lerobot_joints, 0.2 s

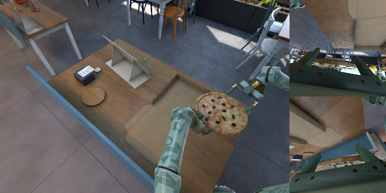R joints 85 42 -61 93 138 -92 -15, 523 -108 277, -2 70 -71, -100 -2 1, 110. L joints 111 46 -98 95 150 -69 -33, 522 108 281, 1 -70 -72, 100 0 1, 110. Torso joints 301. Base. Camera 346 500 924, 53 -27 -80, -45 -89 0
{"right_j1.pos": 84.7, "right_j2.pos": 42.3, "right_j3.pos": -61.0, "right_j4.pos": 93.5, "right_j5.pos": 137.8, "right_j6.pos": -91.5, "right_j7.pos": -14.9, "right_grip.pos": 100, "left_j1.pos": 111.0, "left_j2.pos": 46.5, "left_j3.pos": -98.1, "left_j4.pos": 95.0, "left_j5.pos": 150.2, "left_j6.pos": -68.9, "left_j7.pos": -32.5, "left_grip.pos": 100, "t1.pos": 300.6, "forward.pos": 0.0, "left.pos": 0.0, "turn_left.pos": 0.0}

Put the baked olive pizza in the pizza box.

{"right_j1.pos": 84.7, "right_j2.pos": 42.2, "right_j3.pos": -61.1, "right_j4.pos": 93.5, "right_j5.pos": 137.7, "right_j6.pos": -91.4, "right_j7.pos": -14.8, "right_grip.pos": 100, "left_j1.pos": 111.1, "left_j2.pos": 46.4, "left_j3.pos": -98.2, "left_j4.pos": 95.0, "left_j5.pos": 150.2, "left_j6.pos": -68.9, "left_j7.pos": -32.4, "left_grip.pos": 100, "t1.pos": 300.7, "forward.pos": 3.5, "left.pos": -7.0, "turn_left.pos": 0.6}
